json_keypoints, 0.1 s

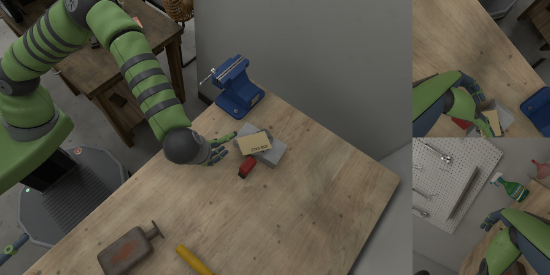R 601 18 224, 31 95 -2, 95 -31 -2, 118, tips 15 -28 141, 23 110 144, 6 110 144. L 666 537 105, 15 88 -45, 8 44 90, 58, tips 15 -4 146, 23 -77 144, 6 -78 144. Camera 839 259 748, -32 34 -88, 73 68 0
{"right": {"points": [563.8, -95.6, 225.9, 535.2, 39.8, 225.5, 666.5, -2.8, 222.6], "thumb": [15.1, -27.7, 140.8], "index": [23.2, 110.2, 143.8], "middle": [6.2, 110.4, 143.8]}, "left": {"points": [647.2, 431.4, 158.2, 668.7, 554.3, 139.6, 662.7, 520.2, 69.9], "thumb": [14.6, -4.5, 145.8], "index": [22.9, -77.1, 143.9], "middle": [5.7, -77.5, 144.0]}}

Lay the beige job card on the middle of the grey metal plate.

{"right": {"points": [563.8, -95.5, 225.9, 535.3, 40.0, 225.5, 666.6, -2.7, 222.7]}, "left": {"points": [620.9, 410.0, 208.8, 649.6, 530.4, 182.3, 639.9, 490.6, 113.1], "thumb": [14.7, -3.2, 145.7], "index": [22.9, -77.8, 143.8], "middle": [5.6, -78.2, 143.9]}}
